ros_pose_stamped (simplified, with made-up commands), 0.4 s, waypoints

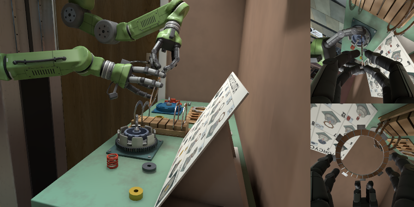R 445 48 193, 85 43 -31, -53 72 -46, 118, tips 18 -67 147, 18 67 147, -18 62 149, -18 -61 149. L 449 92 251, -2 -53 -85, 86 41 -28, 8, tips 18 12 145, 18 -12 146, -18 -12 145, -18 12 146. Base. Camera 727 -634 306, -37 90 -23, 92 39 2
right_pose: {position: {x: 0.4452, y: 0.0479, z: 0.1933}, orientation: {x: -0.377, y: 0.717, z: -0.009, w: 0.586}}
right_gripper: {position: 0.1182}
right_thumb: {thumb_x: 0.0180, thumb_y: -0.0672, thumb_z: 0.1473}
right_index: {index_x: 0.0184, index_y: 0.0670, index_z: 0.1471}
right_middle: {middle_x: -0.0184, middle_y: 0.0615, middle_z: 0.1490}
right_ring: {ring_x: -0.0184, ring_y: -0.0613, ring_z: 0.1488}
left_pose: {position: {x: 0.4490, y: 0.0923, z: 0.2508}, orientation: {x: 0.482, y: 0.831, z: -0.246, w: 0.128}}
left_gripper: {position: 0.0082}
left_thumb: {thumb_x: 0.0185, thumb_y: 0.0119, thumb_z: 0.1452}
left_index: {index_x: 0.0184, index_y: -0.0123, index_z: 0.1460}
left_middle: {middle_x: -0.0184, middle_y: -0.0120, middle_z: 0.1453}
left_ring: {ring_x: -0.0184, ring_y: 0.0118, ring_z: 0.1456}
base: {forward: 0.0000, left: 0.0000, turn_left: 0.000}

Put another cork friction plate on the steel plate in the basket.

right_pose: {position: {x: 0.4395, y: 0.0195, z: 0.1738}, orientation: {x: -0.421, y: 0.827, z: -0.007, w: 0.373}}
right_gripper: {position: 0.1035}
right_thumb: {thumb_x: 0.0180, thumb_y: -0.0633, thumb_z: 0.1482}
right_index: {index_x: 0.0184, index_y: 0.0600, index_z: 0.1491}
right_middle: {middle_x: -0.0184, middle_y: 0.0624, middle_z: 0.1489}
left_pose: {position: {x: 0.3922, y: 0.1424, z: 0.1864}, orientation: {x: 0.639, y: 0.757, z: -0.108, w: 0.082}}
left_gripper: {position: 0.0117}
left_thumb: {thumb_x: 0.0185, thumb_y: 0.0142, thumb_z: 0.1463}
left_index: {index_x: 0.0184, index_y: -0.0131, index_z: 0.1461}
left_middle: {middle_x: -0.0184, middle_y: -0.0133, middle_z: 0.1463}
left_ring: {ring_x: -0.0184, ring_y: 0.0136, ring_z: 0.1462}
